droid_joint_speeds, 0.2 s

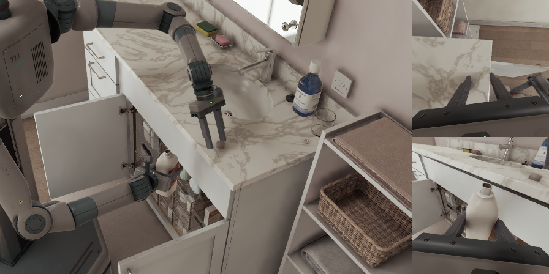R joints 30 12 -60 84 -100 42 -57, 512 190 662, 3 90 -43, 100 -3 0, 66. L joints 70 52 -81 107 63 -63 -146, 665 250 810, 40 -20 -90, -41 -91 2, 56. Torso joints 796. Camera 1013 -1008 1950, -22 72 -65, 93 36 8

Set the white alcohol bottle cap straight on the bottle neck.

[0.00, 0.00, 0.00, 0.00, 0.00, 0.00, 0.00, 0.51, 0.25, -0.24, -0.06, -0.49, 0.54, -0.61, -0.25, 0.57, 0.000]
